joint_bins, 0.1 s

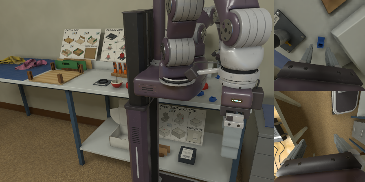R joints 60 19 4 113 0 44 -60, 237 -499 281, 0 0 -100, 0 100 0, 94. L joints 73 63 13 63 0 41 -35, 208 675 61, 0 0 -100, -62 79 0, 42. Torso joints 770. Base. Camera 207 -918 557, -36 85 -39, 93 37 -5

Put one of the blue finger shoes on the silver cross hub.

128 128 128 128 128 128 128 255 129 133 128 125 128 126 129 115 128 128 128 128
